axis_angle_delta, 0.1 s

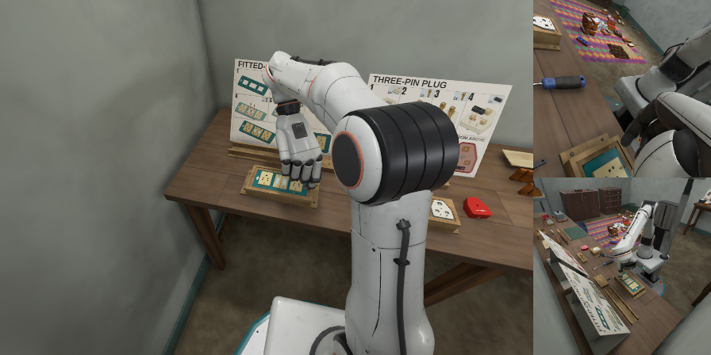R 496 160 84, 2 0 -100, -85 -52 -2, 48, tips 22 17 177, 22 110 175, 8 62 105, -14 57 94, -30 55 84. Base. Camera 18 173 605, 65 13 -75, 20 -98 0

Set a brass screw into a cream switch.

position: 0.0 -0.1 0.0; rotation: -0.04 0.00 1.00 14.0; gripper: 3.5; thumb: 0.0 1.0 -1.1; index: 0.2 -1.1 -1.8; middle: 0.0 0.0 0.0; ring: 0.0 0.0 0.0; little: 0.0 0.0 0.0
base: 0.0 0.0 0.0
